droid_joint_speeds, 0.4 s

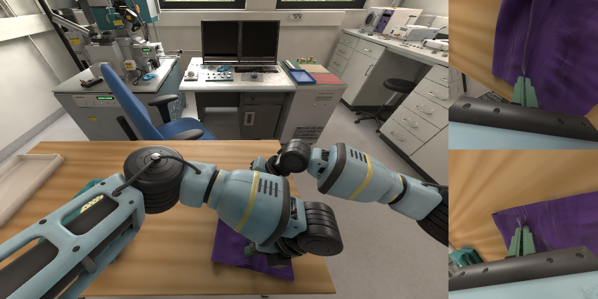R joints 89 40 -76 104 75 -63 -104, 510 -94 24, 14 45 -88, -25 -85 -47, 3. L joints 105 -17 -104 88 87 -107 -73, 304 -70 24, 1 48 -88, -2 -88 -48, 2. Torso joints 407. Base. Head 0 45. Camera 195 0 515, 71 0 -70, 0 -100 0

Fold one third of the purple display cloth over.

[0.00, 0.00, 0.00, 0.00, 0.00, 0.00, 0.00, 0.96, 0.00, 0.10, 0.06, 0.14, -0.08, 0.13, 0.03, 0.76, 0.000, 0.000, 0.000, 0.000, 0.00, 0.00]
